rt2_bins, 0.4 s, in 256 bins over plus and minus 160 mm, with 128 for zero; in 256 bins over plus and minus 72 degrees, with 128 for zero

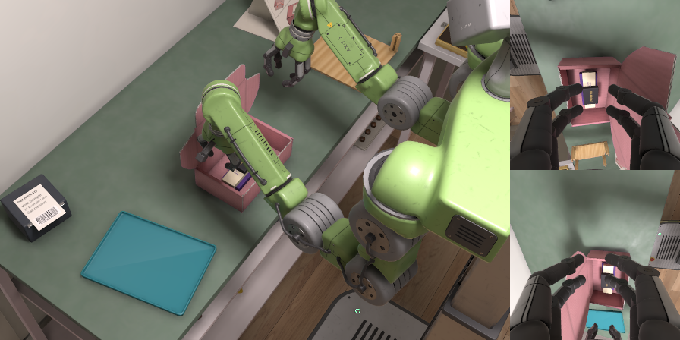R 552 -211 222, 23 7 -97, -97 -1 -23, 30, tips 19 -23 146, 18 23 147, -18 23 147, -18 -23 147. L 540 58 173, 14 -21 -97, 99 -1 14, 37, tips 19 27 146, 18 -26 146, -18 -26 146, -18 26 146. Base. Camera -34 809 1365, 33 -51 -80, -82 -57 3

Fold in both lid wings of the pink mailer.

0 173 145 133 131 123 128 195 128 128 128 128 128 128 128 128 128 128 128 128 166 182 153 107 113 126 203 128 128 128 128 128 129 128 128 129 128 128 129 128 128 128
